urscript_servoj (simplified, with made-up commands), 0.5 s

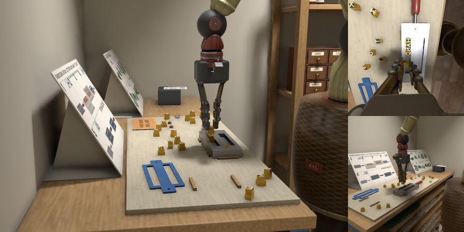R joints 21 10 27 111 1 31 89, 464 -159 933, 0 1 -100, -94 34 0, 14. Torso joints 240. Base. Camera 1088 713 1197, -48 -85 -22, -87 50 -1
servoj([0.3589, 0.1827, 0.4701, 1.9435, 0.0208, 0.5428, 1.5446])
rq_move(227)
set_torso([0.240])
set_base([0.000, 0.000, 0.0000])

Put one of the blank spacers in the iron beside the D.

servoj([0.3721, 0.1791, 0.4789, 1.9558, 0.0004, 0.5270, 1.5958])
rq_move(236)
set_base([0.000, 0.000, -0.0001])
